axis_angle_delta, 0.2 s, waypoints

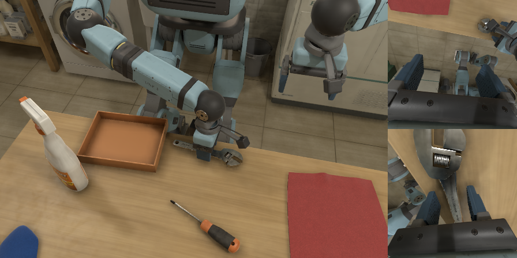R 600 169 22, 0 0 -100, 99 -12 0, 49. L 576 375 279, 0 0 -100, 0 -100 0, 94. Camera 1123 249 748, -62 -14 -77, -22 97 0

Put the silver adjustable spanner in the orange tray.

right position: 0.0 0.0 -0.7
left position: 0.0 0.0 0.0
